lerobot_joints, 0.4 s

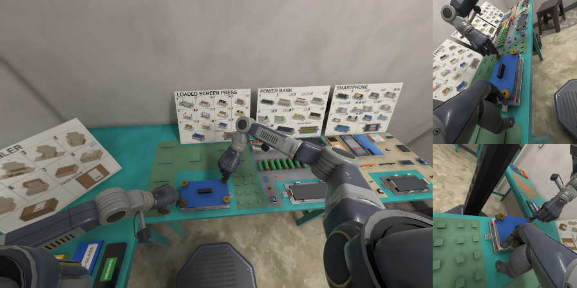R joints 31 67 -88 70 104 -91 -102, 430 -97 79, 0 1 -100, -77 64 0, 18, tips 15 21 124, 16 64 124, 7 44 74, -10 40 66, -21 39 59. L joints 82 73 -126 128 52 -38 2, 307 146 78, 0 0 -100, -57 82 0, 16, tips 15 -22 125, 16 -62 123, 6 -43 74, -10 -40 66, -21 -39 60. Torso joints 610. Base. Camera 110 -6 667, 65 -6 -76, -8 -100 0
{"right_j1.pos": 30.5, "right_j2.pos": 66.6, "right_j3.pos": -87.6, "right_j4.pos": 69.9, "right_j5.pos": 103.7, "right_j6.pos": -91.0, "right_j7.pos": -101.6, "right_grip.pos": 18, "right_thumb_x.pos": 14.7, "right_thumb_y.pos": 21.4, "right_thumb_z.pos": 124.5, "right_index_x.pos": 15.9, "right_index_y.pos": 64.5, "right_index_z.pos": 123.5, "right_middle_x.pos": 6.6, "right_middle_y.pos": 43.5, "right_middle_z.pos": 74.1, "right_ring_x.pos": -10.1, "right_ring_y.pos": 40.0, "right_ring_z.pos": 65.8, "right_little_x.pos": -21.1, "right_little_y.pos": 39.4, "right_little_z.pos": 59.2, "left_j1.pos": 82.0, "left_j2.pos": 73.1, "left_j3.pos": -125.6, "left_j4.pos": 128.0, "left_j5.pos": 52.3, "left_j6.pos": -38.0, "left_j7.pos": 2.1, "left_grip.pos": 17, "left_thumb_x.pos": 15.3, "left_thumb_y.pos": -21.6, "left_thumb_z.pos": 124.8, "left_index_x.pos": 16.1, "left_index_y.pos": -62.4, "left_index_z.pos": 123.3, "left_middle_x.pos": 5.8, "left_middle_y.pos": -43.4, "left_middle_z.pos": 73.9, "left_ring_x.pos": -9.8, "left_ring_y.pos": -40.1, "left_ring_z.pos": 66.1, "left_little_x.pos": -21.1, "left_little_y.pos": -39.0, "left_little_z.pos": 59.7, "t1.pos": 610.4, "forward.pos": 0.0, "left.pos": 0.0, "turn_left.pos": 0.0}

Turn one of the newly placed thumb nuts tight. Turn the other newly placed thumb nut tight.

{"right_j1.pos": 31.3, "right_j2.pos": 65.1, "right_j3.pos": -88.2, "right_j4.pos": 74.8, "right_j5.pos": 102.4, "right_j6.pos": -89.7, "right_j7.pos": -97.8, "right_grip.pos": 22, "right_thumb_x.pos": 14.7, "right_thumb_y.pos": 21.4, "right_thumb_z.pos": 124.5, "right_index_x.pos": 14.8, "right_index_y.pos": 72.8, "right_index_z.pos": 125.9, "right_middle_x.pos": 6.5, "right_middle_y.pos": 43.6, "right_middle_z.pos": 74.3, "right_ring_x.pos": -10.2, "right_ring_y.pos": 39.9, "right_ring_z.pos": 65.8, "right_little_x.pos": -20.9, "right_little_y.pos": 39.5, "right_little_z.pos": 58.9, "left_j1.pos": 76.8, "left_j2.pos": 69.5, "left_j3.pos": -122.2, "left_j4.pos": 126.0, "left_j5.pos": 50.4, "left_j6.pos": -41.7, "left_j7.pos": 5.7, "left_grip.pos": 24, "left_thumb_x.pos": 15.3, "left_thumb_y.pos": -21.6, "left_thumb_z.pos": 124.7, "left_index_x.pos": 14.1, "left_index_y.pos": -77.1, "left_index_z.pos": 125.9, "left_middle_x.pos": 6.2, "left_middle_y.pos": -43.7, "left_middle_z.pos": 73.3, "left_ring_x.pos": -9.9, "left_ring_y.pos": -40.0, "left_ring_z.pos": 65.8, "left_little_x.pos": -20.7, "left_little_y.pos": -39.1, "left_little_z.pos": 59.8, "t1.pos": 610.2, "forward.pos": 0.0, "left.pos": 0.1, "turn_left.pos": 0.0}
